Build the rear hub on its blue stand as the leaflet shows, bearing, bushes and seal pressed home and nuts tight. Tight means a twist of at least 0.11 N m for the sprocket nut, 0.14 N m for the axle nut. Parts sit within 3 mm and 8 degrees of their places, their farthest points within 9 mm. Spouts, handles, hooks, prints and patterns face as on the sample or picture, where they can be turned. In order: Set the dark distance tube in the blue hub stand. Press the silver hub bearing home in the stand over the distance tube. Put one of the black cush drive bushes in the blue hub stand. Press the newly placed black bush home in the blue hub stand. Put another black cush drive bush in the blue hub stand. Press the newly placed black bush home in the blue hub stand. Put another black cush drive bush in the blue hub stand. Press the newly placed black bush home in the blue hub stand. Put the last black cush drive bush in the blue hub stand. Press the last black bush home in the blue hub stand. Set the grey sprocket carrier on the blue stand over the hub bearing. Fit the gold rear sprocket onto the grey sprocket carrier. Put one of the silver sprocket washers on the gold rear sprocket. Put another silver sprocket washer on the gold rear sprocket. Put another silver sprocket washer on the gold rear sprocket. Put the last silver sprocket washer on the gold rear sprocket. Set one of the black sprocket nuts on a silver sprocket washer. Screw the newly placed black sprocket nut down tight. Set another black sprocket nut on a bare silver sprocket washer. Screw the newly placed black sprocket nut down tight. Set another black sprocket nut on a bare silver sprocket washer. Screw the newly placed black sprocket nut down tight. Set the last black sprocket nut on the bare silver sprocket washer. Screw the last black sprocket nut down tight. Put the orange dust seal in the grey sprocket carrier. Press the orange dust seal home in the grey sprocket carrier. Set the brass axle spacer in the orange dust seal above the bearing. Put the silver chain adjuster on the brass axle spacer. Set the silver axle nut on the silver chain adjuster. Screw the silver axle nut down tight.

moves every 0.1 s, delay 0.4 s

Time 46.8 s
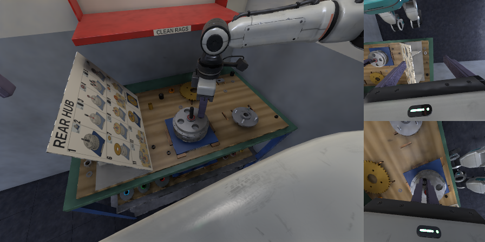C552 R520598334500600500481500402012e592517318 L421532282500600500408500460128e393480214 E476552

R512480520500487494500
R520494533500479490507e490495504
R524505540500476488500e487498506
R525510541501475488500e488501506
R525511540503475489500e490503505
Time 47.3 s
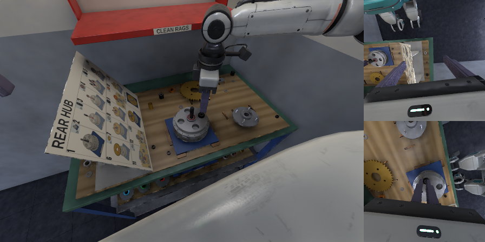C552 R523590338505600500491501400012e591515317 L421532282500600500408500460128e393480214 E476552

R525510540505475489513e494503503
R525510540506475489500e498505502
R525511541506475489500e500504501
R525511541507475490500
R524510540508474491507
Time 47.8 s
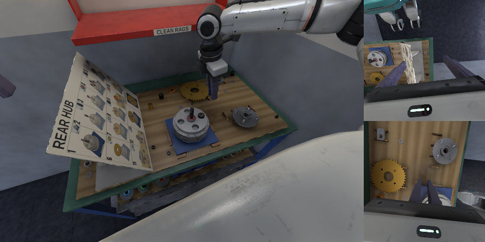C552 R535595358523597508533500406025e586516319 L421533282500600500408500460128e393480213 E476552

R524510540509474492500
R524511540510475493500
R525511540511476495500e526516490
R524510541510477496500e526518489
R524509542509480497500
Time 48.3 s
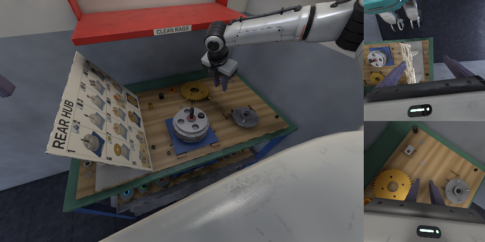C552 R551601383531588536577499436032e590519319 L421532282500600500408500460128e393480213 E476552

R523508542508483498500e517516491
R524508543507486498500
R524508544505490499506
R523507545503494500500
R522506545
